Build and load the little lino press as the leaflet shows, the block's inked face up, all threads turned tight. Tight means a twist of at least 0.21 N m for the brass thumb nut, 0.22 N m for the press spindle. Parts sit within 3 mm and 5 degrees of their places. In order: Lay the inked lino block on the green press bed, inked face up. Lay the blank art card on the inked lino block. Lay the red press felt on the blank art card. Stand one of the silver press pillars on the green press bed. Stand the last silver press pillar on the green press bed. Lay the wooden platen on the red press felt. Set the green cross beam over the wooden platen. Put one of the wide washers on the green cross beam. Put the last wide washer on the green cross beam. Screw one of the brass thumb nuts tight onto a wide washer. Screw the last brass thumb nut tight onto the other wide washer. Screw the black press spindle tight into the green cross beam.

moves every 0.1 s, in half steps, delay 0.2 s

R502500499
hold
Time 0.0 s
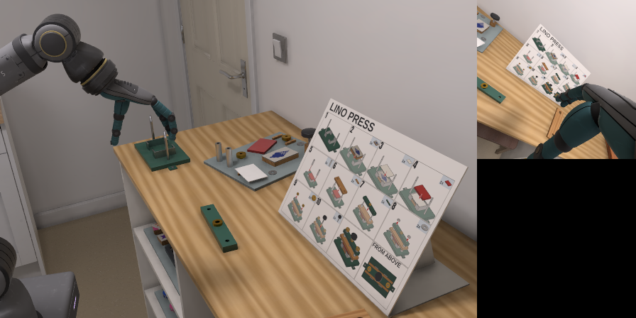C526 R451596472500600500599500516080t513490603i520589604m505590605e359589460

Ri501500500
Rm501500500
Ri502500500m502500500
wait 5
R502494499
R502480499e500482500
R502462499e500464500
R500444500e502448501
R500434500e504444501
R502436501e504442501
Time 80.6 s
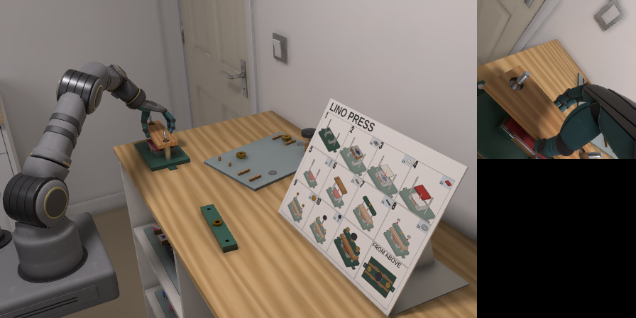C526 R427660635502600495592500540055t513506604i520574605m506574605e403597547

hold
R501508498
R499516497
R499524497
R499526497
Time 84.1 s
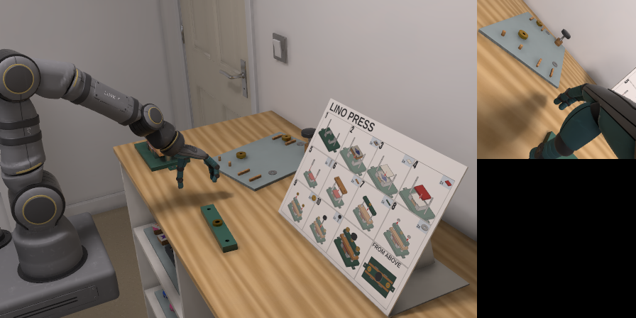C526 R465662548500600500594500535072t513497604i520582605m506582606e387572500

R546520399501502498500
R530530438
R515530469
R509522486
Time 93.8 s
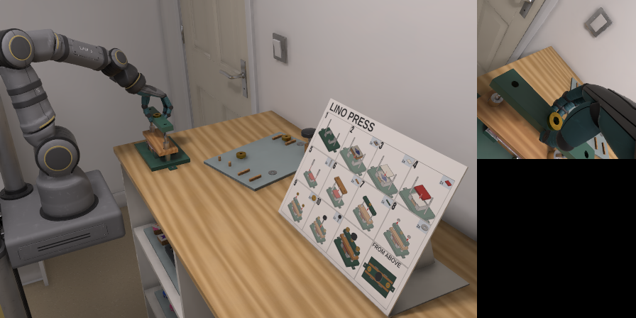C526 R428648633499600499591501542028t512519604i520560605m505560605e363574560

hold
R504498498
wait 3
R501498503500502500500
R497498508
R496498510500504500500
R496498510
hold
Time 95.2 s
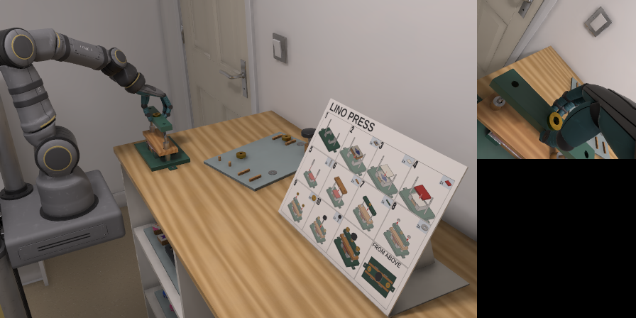C526 R427648635500600499592501540028t512519604i520560605m505560605e364573561

R501504498
R501506498
R503506499
R503506499
R503504499
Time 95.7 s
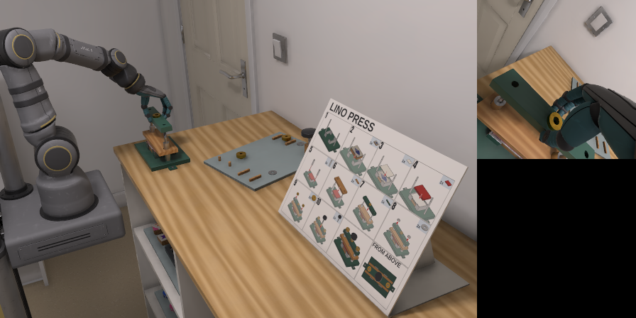C526 R427649635499600499592501540028t512519604i520560605m505560605e364573561

R501504498
R501504498t504531488
hold
hold
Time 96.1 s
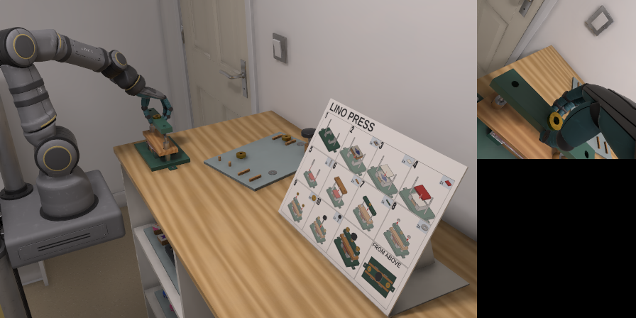C526 R427650635500600499592501540028t512519604i520560605m505560605e365573561

hold
R501498498
R501492498
R501490498
R503488499
R503490499
hold
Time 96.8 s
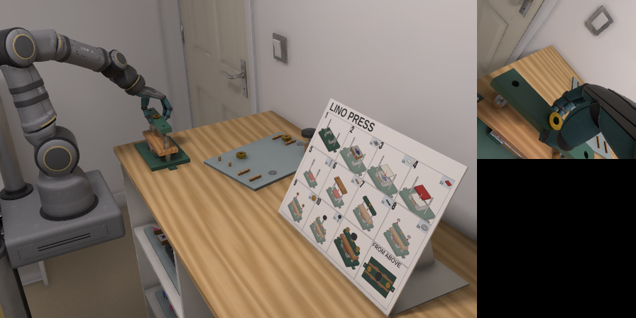C526 R427649635499600499592501540028t513519604i520560605m505560605e364573561

hold
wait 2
R503500499500498500500
R503504499
R501506498
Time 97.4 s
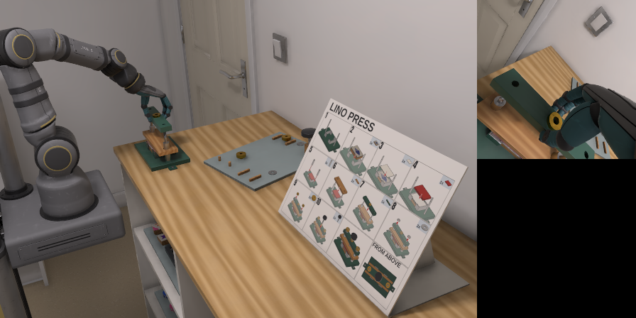C526 R427649635500600499592501540028t513519604i520560605m505560605e364573561

R501506498
R501504498
R503504499
R503504499
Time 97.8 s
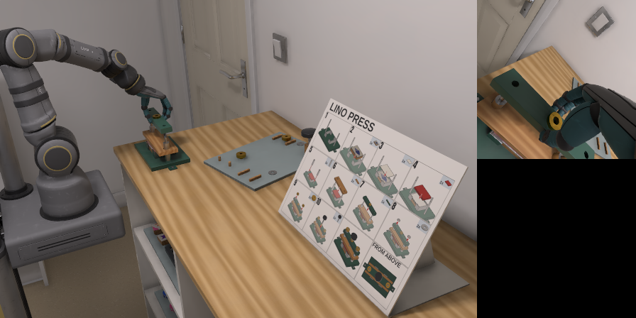C526 R427650635500600499591501541028t513519604i520560605m505560605e365573561

hold
R501504498
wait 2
R501498498
R501492498
R501488498
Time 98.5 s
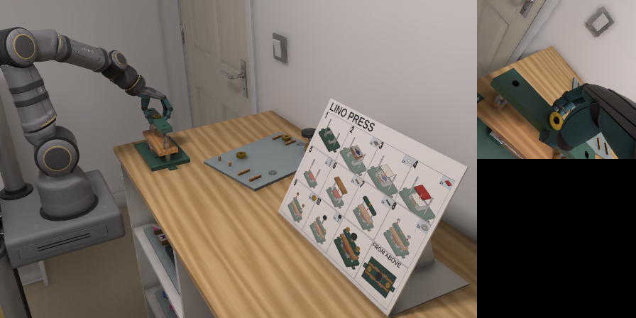C526 R427650635500600499591501541028t512519604i520560605m505560605e365573561

R503488499
R503490499
hold
hold
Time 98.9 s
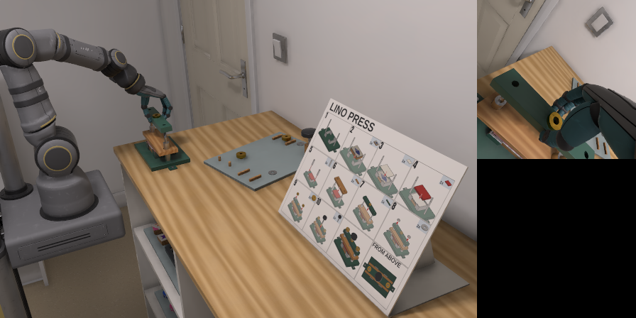C526 R427649635500600499591501541028t513519604i520560605m505560605e364573561

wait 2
R503500499
R503504499
R503506499
R503506499
R501504498
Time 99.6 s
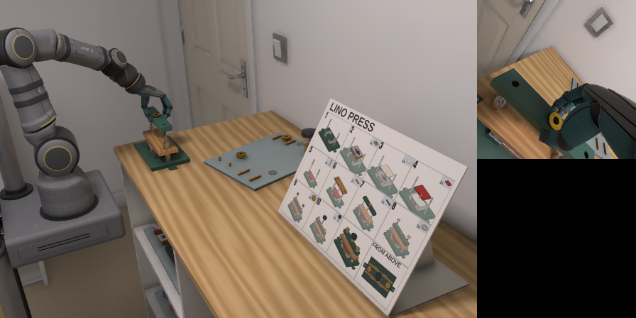C526 R427649635500600499591501541028t513519604i520560605m505560605e365573561

R502504497
R502504497
hold
R503504499
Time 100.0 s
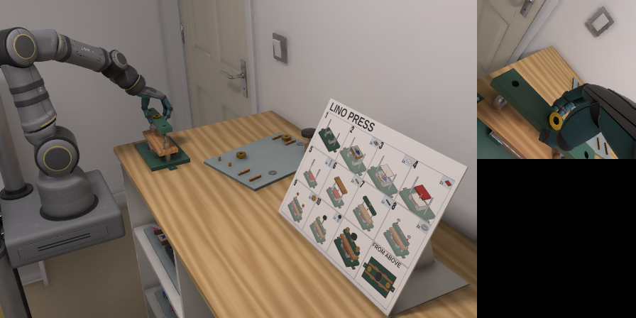C526 R427650635500600499591501541028t513519604i520560605m505560605e365573561

hold
hold
hold
R501498498
R501492498
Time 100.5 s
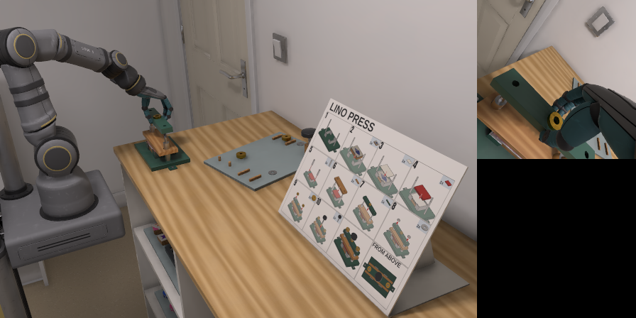C526 R427650635500600499591501541028t513519604i520560605m505560605e365573561

R501488498
R501488498
R501490498
hold
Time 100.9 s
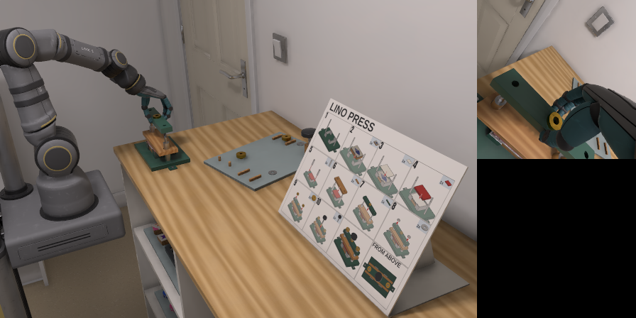C526 R427649635500600499591501541028t513519604i520560605m505560605e365573561

hold
R503496499
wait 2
R501500498
R499502497
R499504497
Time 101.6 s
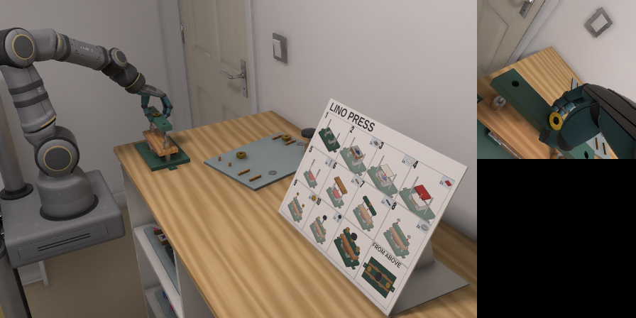C526 R427648635500600499591501541028t513519604i520560605m505560605e364573561

R501506498
hold
R503506499
R503504499
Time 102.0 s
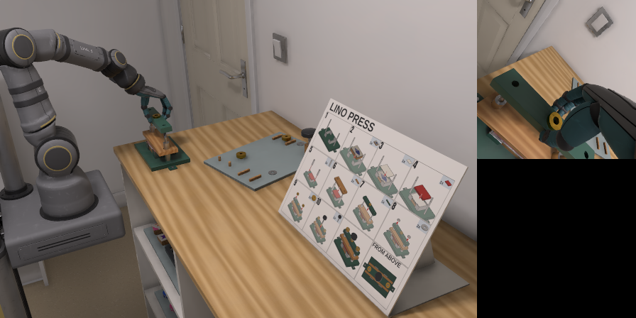C526 R427649635500600499591501541028t513519604i520560605m505560605e364573561

R501506498
R501504498
hold
hold
R501498498
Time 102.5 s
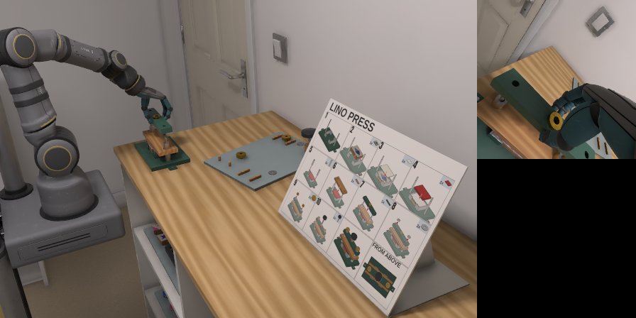C526 R427650635500600499591501541028t513519604i520560605m505560605e365573561

R501492498
R501488498
R503486499
hold
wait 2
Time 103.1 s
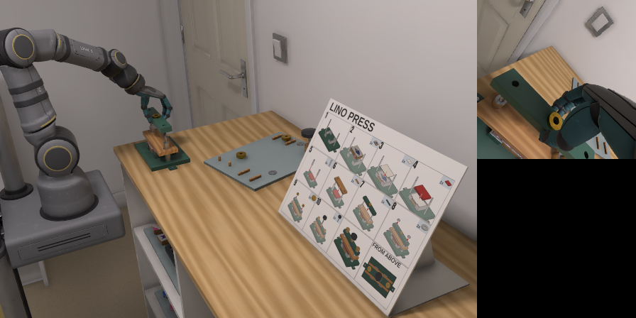C526 R427649635500600499591501541028t513519604i520560605m505560605e364573561

hold
R499498497
hold
R499500497
R501502498
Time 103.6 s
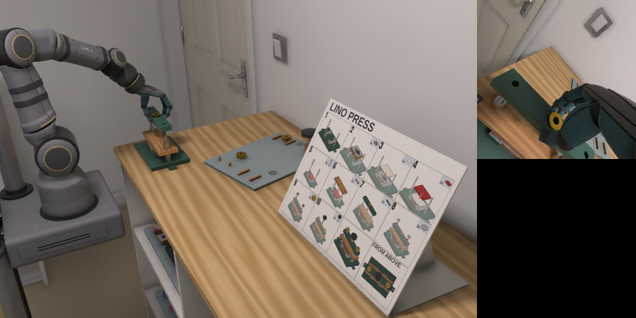C526 R427648635500600499591501541028t513519604i520560605m505560605e364573561

R501504498
R501504498
R501504498
R501504498
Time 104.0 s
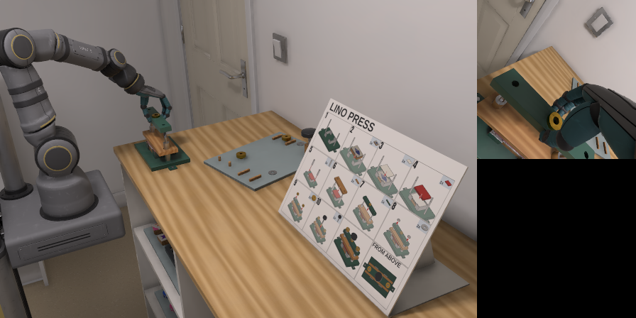C526 R427649635500600499591501541028t513519604i520560605m505560605e364573561

R503506499
R503506499
hold
hold
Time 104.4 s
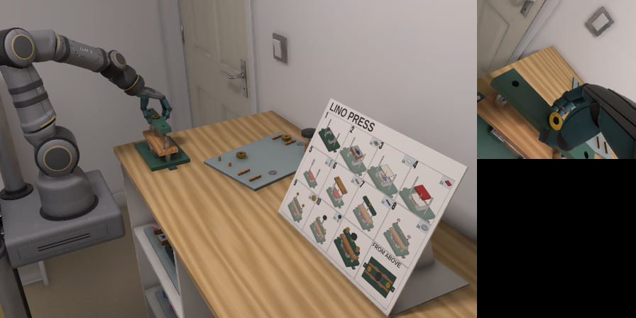C526 R427650635500600499591501541028t513519604i520560605m505560605e364573561

hold
hold
R503506499
R503514499
R503524499
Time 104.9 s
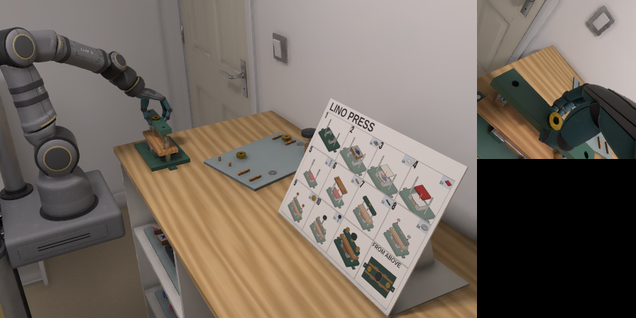C526 R427651635500600499591501541028t513519604i520560605m505560605e365573561

R503530499
R501530498
R501526498
R501520498
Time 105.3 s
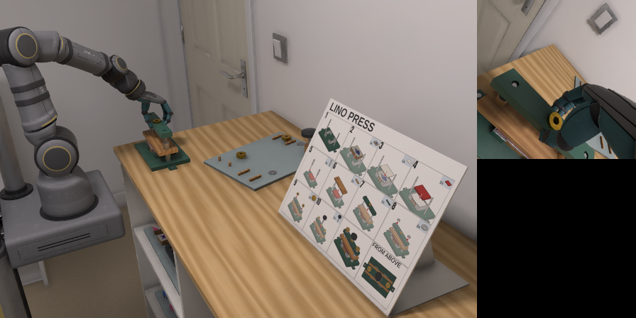C526 R427655635500600499591501541028t513519604i520560605m505560605e366573563

R501516498
hold
hold
hold
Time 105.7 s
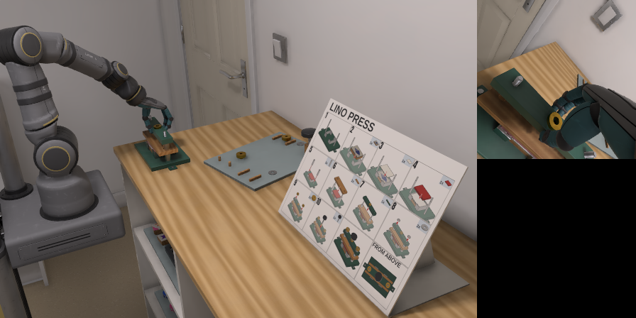C526 R427658635500600499591501541028t513519604i520560605m505560605e368573564

hold
Rt503524492i499488497m499488496
Rt501509498i500496499m500496499
R503496499t500499500i500501500m500501500
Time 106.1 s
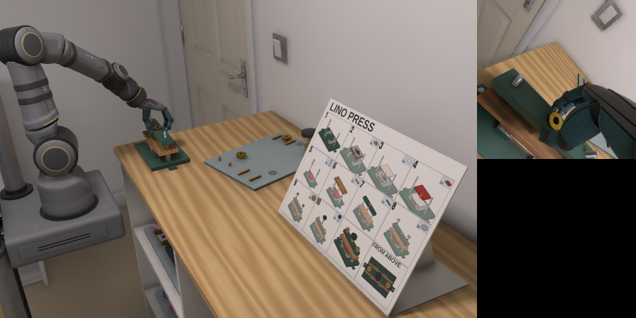C526 R427659635500600499591501541028t513519604i520560605m505560605e368573564

R503494499t500499500i500501500
R503494499t500499500i500502500m500502500
R501492498t500499500i500502500m500502500
R501484498t500494500i500505500m500505500
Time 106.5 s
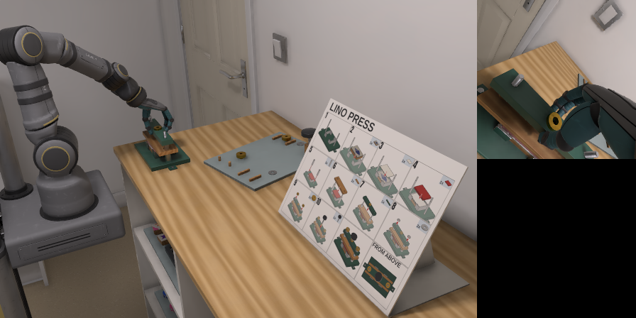C526 R427658635500600499591501541032t513517605i520561605m505562605e368573564

R503472499t500490500i500509500m500508500
R503454499t500493500i500506500m500506500
R503442499t500497500m500503500
R501442498
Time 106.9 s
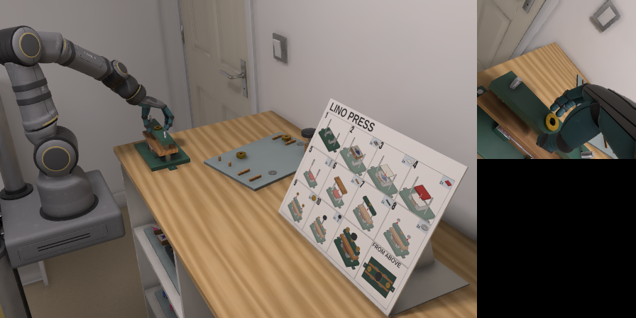C526 R427655635500600499591501541046t513510605i520568605m505568605e366573562

R501452498
R501468498
hold
hold
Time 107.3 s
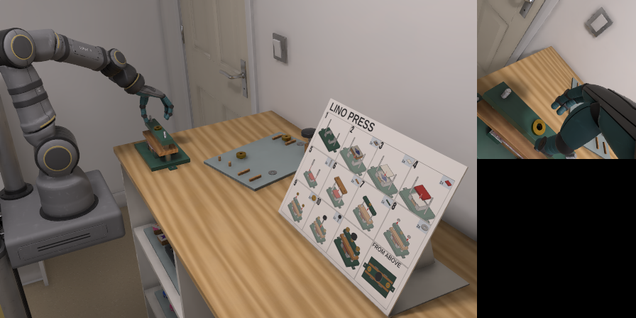C526 R427647635500600499591501541048t513509605i520570605m505570605e363574560

hold
hold
hold
Rt500498500i499503501m500496499
Rt500492501i497509501m499485491
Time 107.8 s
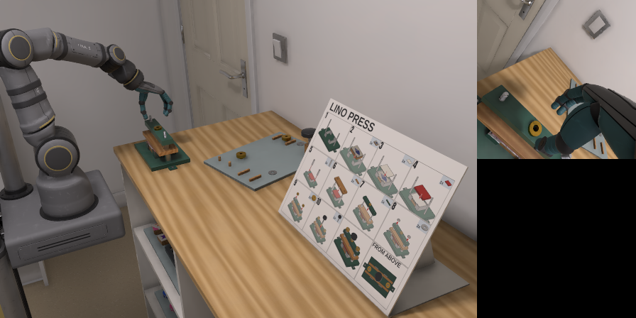C526 R427646635500600499591501541048t513509605i520570605m505570605e363574560

Rt500486500i495515500m499473477
Rt500484499i495515498m500473467
Rt500489498i495509498m501484468
hold
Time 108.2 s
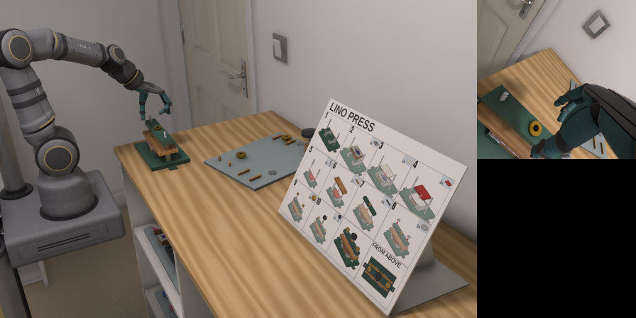C526 R427646635500600499591501541056t513495605i515585605m504542583e363574560

Rm500499492
Ri500501500m500500497
hold
R503496499t500502501i500493502
R509484496t500507501i500488497
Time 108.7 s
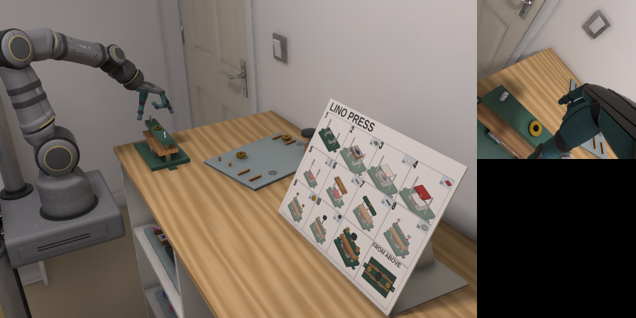C526 R427646635500600499591501541060t512490603i513589604m505537563e363574560

R521474489500502500500t500510498i500488493
R553480472500508500500t500511494i500491488
R586498453500512500500i500491489
R617516439500518500500i501490493
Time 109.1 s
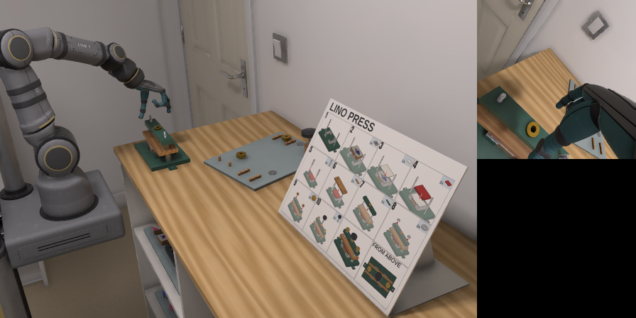C526 R428643634500600499592501540046t512497603i513574600m505537562e363574559

R634526430501520498500t497498492i500497497
R640532425501520498500i500498499
R643534422501520498500t499500488i500497500
R643534422501520498500t500507492
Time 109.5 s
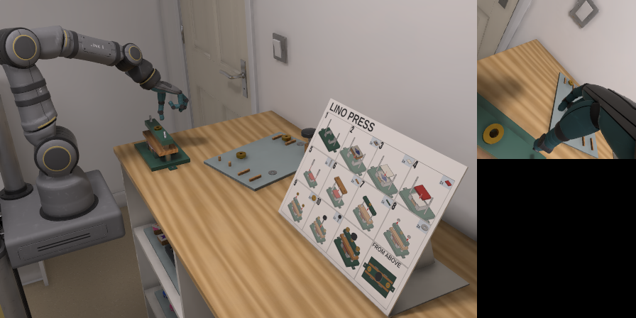C526 R446645625500600499595501532031t514507601i513566592m505537562e371572562

R643536422501522498500t500504499
R643536422500522500500t500507499i501492498m500500498
R644536421500522500500t500501498i500500499m500499500
R644536421499520497500t500501497i500502500
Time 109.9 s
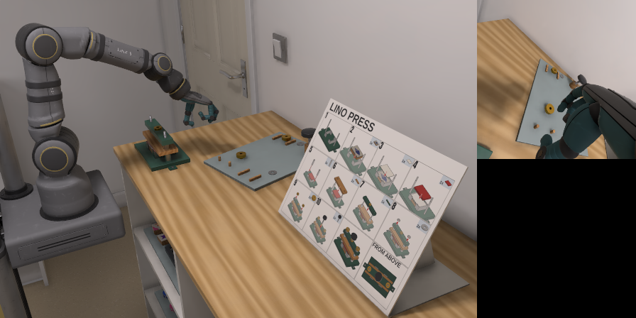C526 R468651613500600500598500521026t513511593i514562592m505537562e386573564

R643534422499520497500t500502498m500500501
R642536421499520497500t500504499i500496499m500500499
R638538424501520498500t501510498i502489497m500500498
R623552433501518498500t500500501i500501500m500500501
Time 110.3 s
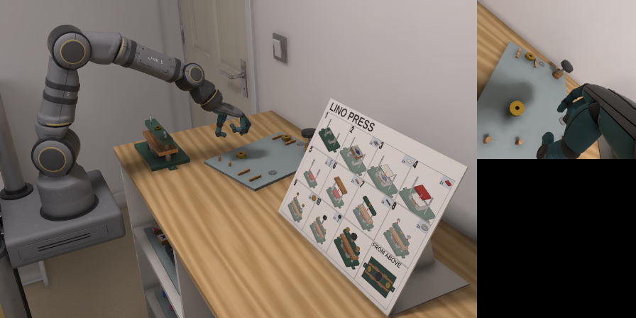C526 R493657599500600500600500509021t513515590i514561591m505536562e403578564

R597566448501514498500t500498501i499505502m500500501
R563568467499510497500
R534558484
R513540494i500501500
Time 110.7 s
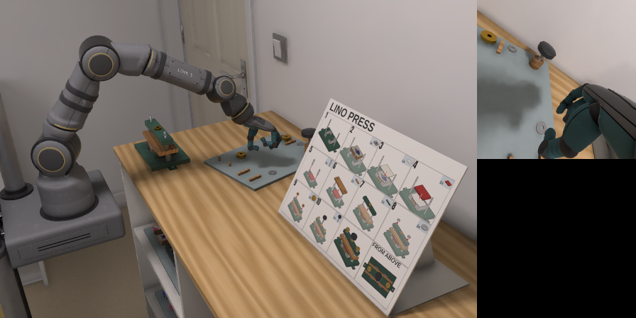C526 R509665590500600500600500501019t513517591i514561591m505536562e416586564

R504524498
hold
hold
hold
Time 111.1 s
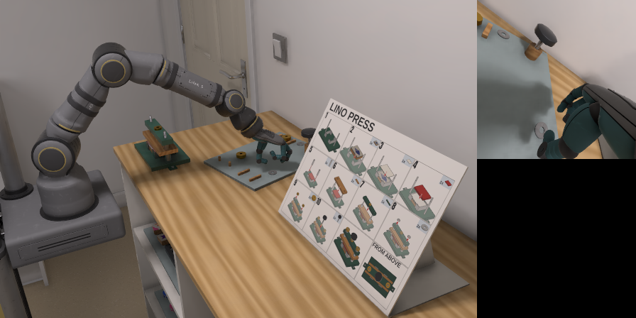C526 R512671589501600500600499499021t513516591i514562592m505536562e419588565

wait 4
R499500502
hold
hold
hold
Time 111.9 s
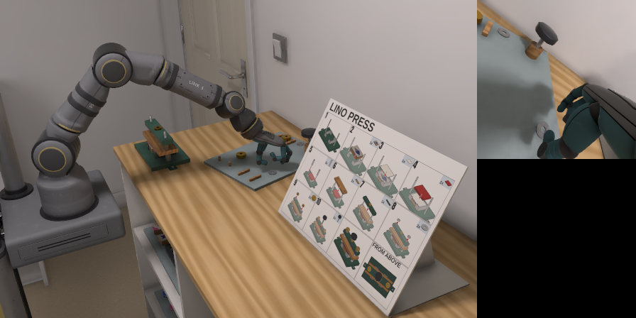C526 R511672589501600500600499499021t513516591i514562592m505536562e419588566

hold
R498506496
R494514494501500503500
R493522493
R496524495
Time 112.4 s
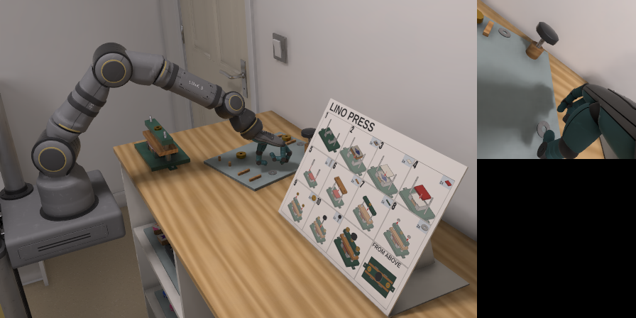C526 R511673589500600500600500499021t513516591i514562592m505536562e419588566

R498524496
R499520497
R501516498
R501512498
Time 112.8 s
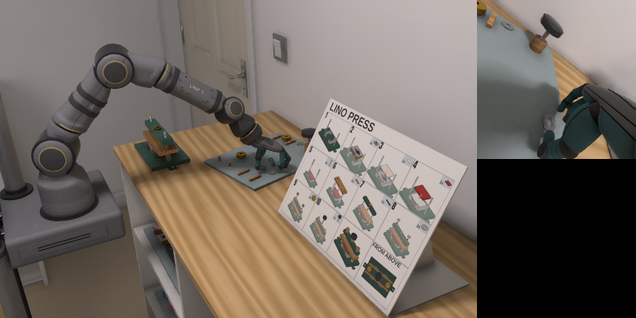C526 R510676588499600500600501499021t513516591i514562592m505536562e420589566

hold
R500504500
hold
hold
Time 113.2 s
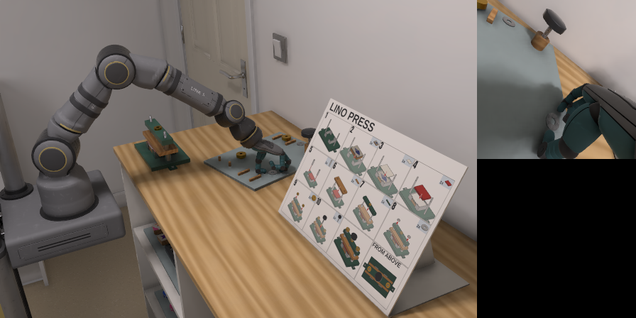C526 R510678588500600500600500499021t513516591i514563591m505536562e420589566

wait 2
Rt501505500i501495500
hold
Ri501495500
Ri500495501
Rt500502500i500495501
Rt500502500i500495500
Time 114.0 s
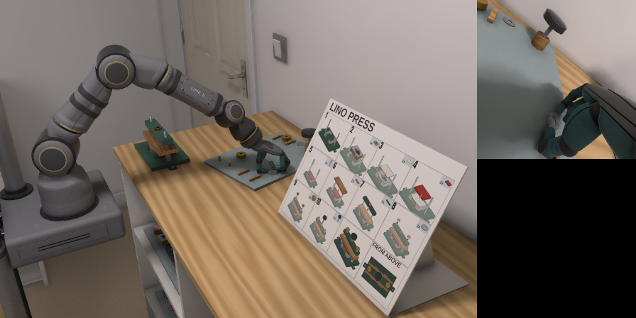C526 R510678588500600500600500499014t514520591i515557591m505536562e420590567

Rt500503500i500495500
Rt500501500i500499500
Rt500501499i500497499
Rt500503498i501496498m500500497
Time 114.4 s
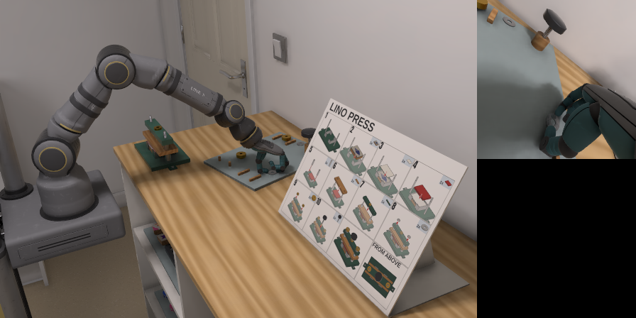C526 R510678588500600500600500499010t514522591i515553592m505536562e420589567

R501498498
R501490498t500504498i501495498
R500482500m500500497
R500474500
R491464504500502500500
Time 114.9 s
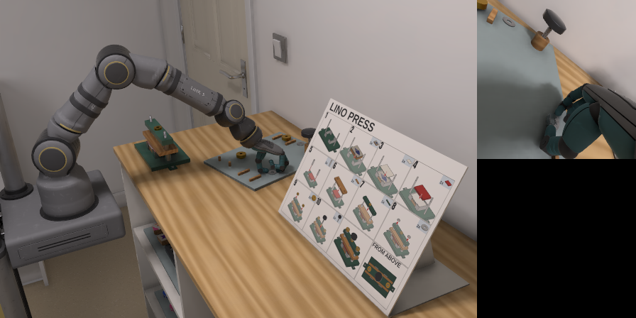C526 R510677588499600500600501499010t514523591i515554592m505536559e420589566

R472452511500508500500m500500497
R438446523500514500500e440456509
R402446535500522500500e416446518
R373450548500528500500e398444519
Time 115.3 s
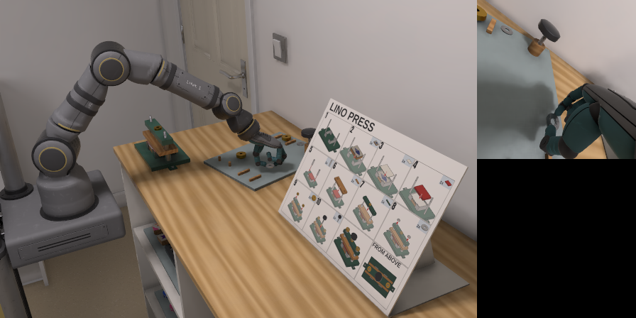C526 R507670590500600500600500496010t514523591i515554592m505536555e415585567

R358452553500532500500
R353452554500534500500
R350454554500534500500
R348454553499536502500
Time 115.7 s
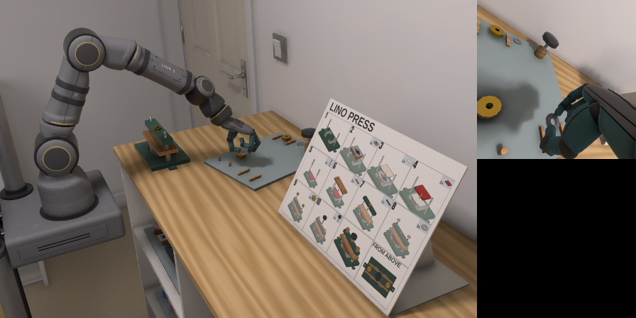C526 R486662598500600500598500480010t514523591i515554592m505536555e399577569

R347454555499536502500
R347454555499536502500
R347454555499534502500
R351456553499534502500
